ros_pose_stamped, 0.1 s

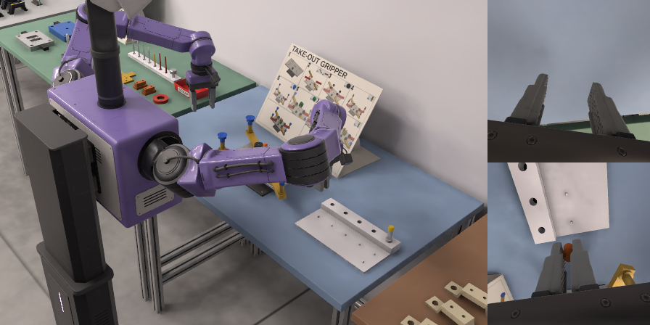R 486 -307 964, 0 -1 -100, -100 1 0, 12. L 504 242 971, 0 0 -100, -94 34 0, 52. Base. Camera -562 -1171 1938, 55 62 -56, 75 -66 1
right_pose: {position: {x: 0.4856, y: -0.3075, z: 0.9640}, orientation: {x: 0.704, y: -0.710, z: 0.003, w: 0.002}}
right_gripper: {position: 0.0120}
left_pose: {position: {x: 0.5040, y: 0.2416, z: 0.9707}, orientation: {x: -0.575, y: 0.818, z: -0.001, w: 0.002}}
left_gripper: {position: 0.0521}
base: {forward: 0.0000, left: 0.0000, turn_left: 0.000}

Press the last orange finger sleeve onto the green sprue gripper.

right_pose: {position: {x: 0.4872, y: -0.2359, z: 0.9808}, orientation: {x: 0.704, y: -0.710, z: 0.000, w: -0.001}}
right_gripper: {position: 0.0000}
left_pose: {position: {x: 0.5041, y: 0.2418, z: 0.9706}, orientation: {x: -0.575, y: 0.818, z: -0.001, w: 0.001}}
base: {forward: 0.0002, left: 0.0001, turn_left: 0.000}
